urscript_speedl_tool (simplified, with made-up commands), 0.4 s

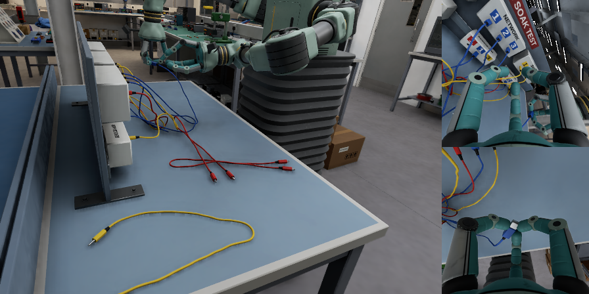R -246 224 1083, -6 100 -1, 29 2 96, 11, tips 0 -18 132, 10 6 131, -9 8 131. L -145 168 902, -95 10 -30, -10 -99 -3, 26, tips 0 21 147, 18 -11 147, -18 -10 146. Base. Camera 384, 4 46 89, 100 -8 0

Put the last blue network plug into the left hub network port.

right: speedl(in_tool([-0.044, -0.121, -0.043, 0.03, 0.07, -1.02]), a=5)
right: rq_move(255)
right: set_thumb([0.000, 0.000, 0.000])
right: set_index([0.000, 0.000, 0.000])
right: set_middle([0.000, 0.000, 0.000])
left: speedl(in_tool([-0.143, -0.001, -0.034, -0.02, 0.00, 0.00]), a=5)
left: rq_move(207)
left: set_thumb([0.000, 0.000, 0.000])
left: set_index([0.000, 0.000, 0.000])
left: set_middle([0.000, 0.000, 0.000])
set_base([0.000, 0.000, 0.000])
